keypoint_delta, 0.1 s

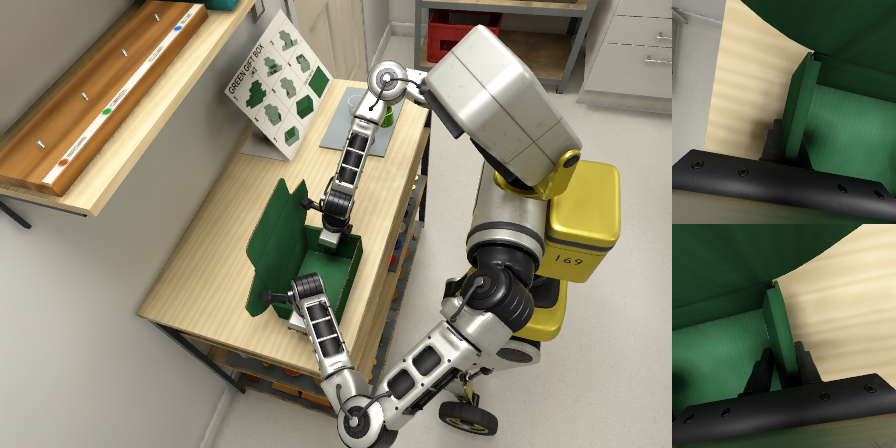R -145 1011 627, -23 97 7, 32 0 95, 30. L -212 1022 418, -23 97 7, 31 0 95, 9. Base. Camera 1892, -11 82 56, 99 13 0

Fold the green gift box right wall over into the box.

R500502509504500510499500493 L500500501497499491503499508
